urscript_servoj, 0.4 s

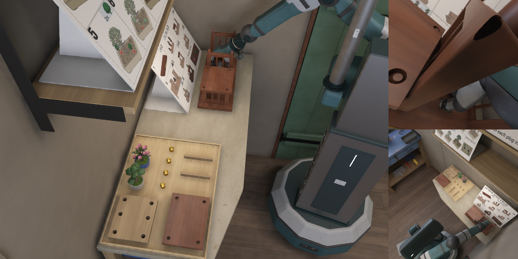R joints -90 51 87 4 0, 45 664 901, 0 0 -100, 0 100 0, 46, tips 16 15 125, 21 75 125, 5 75 125. Torso joints 684. Base. Camera -1187 290 2010, 59 24 -77, 38 -93 0
servoj([-1.5703, 0.8935, 1.5249, 0.0782, 0.0040])
rq_move(133)
set_thumb([0.016, 0.015, 0.125])
set_index([0.021, 0.075, 0.125])
set_middle([0.005, 0.075, 0.125])
set_torso([0.684])
set_base([0.000, 0.000, 0.0000])

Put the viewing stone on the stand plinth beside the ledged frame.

servoj([-1.5702, 0.8927, 1.5254, 0.0782, 0.0039])
rq_move(114)
set_thumb([0.015, 0.010, 0.125])
set_index([0.021, 0.080, 0.126])
set_middle([0.004, 0.080, 0.126])
set_base([0.000, 0.000, -0.0003])
